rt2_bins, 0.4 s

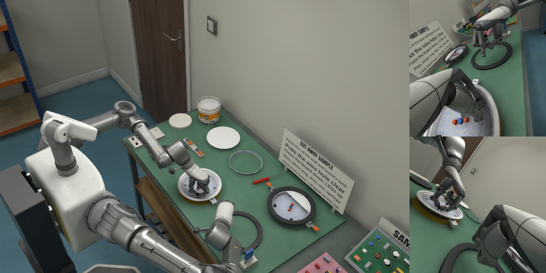R 532 -280 73, 44 29 -85, 71 46 53, 0, tips 22 47 87, 19 51 134, 7 47 81, -11 44 71. L 524 -115 48, -13 -3 -99, -56 83 4, 0, tips 18 -39 122, 19 -63 124, 7 -48 70, -11 -45 63. Base. Camera -202 -1000 1402, 49 57 -66, 76 -65 0

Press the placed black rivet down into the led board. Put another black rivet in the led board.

0 128 129 128 128 128 128 255 128 128 128 128 128 128 128 128 128 128 128 128 128 130 128 128 128 128 255 128 128 128 128 128 128 128 128 128 128 128 128 128 128 128
